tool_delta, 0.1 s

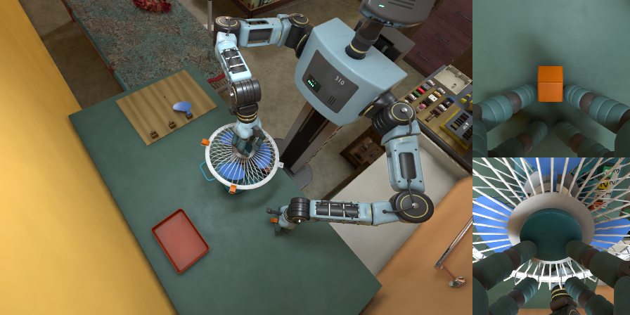R 120 684 372, 18 95 -25, 80 0 59, 24, tips 18 -20 131, 19 20 131, -19 20 131, -19 -20 131. L 297 958 176, -1 100 -1, 25 1 97, 19, tips 19 17 129, 19 -19 129, -19 -11 129, -19 11 128. Base. Camera 971, 10 89 43, 99 -11 0

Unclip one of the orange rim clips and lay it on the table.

R502499509499499500511t501499501i500510502m500500500r500500500 L500500506499500500521t500511503i500489503m500486503r500514503 B500500500
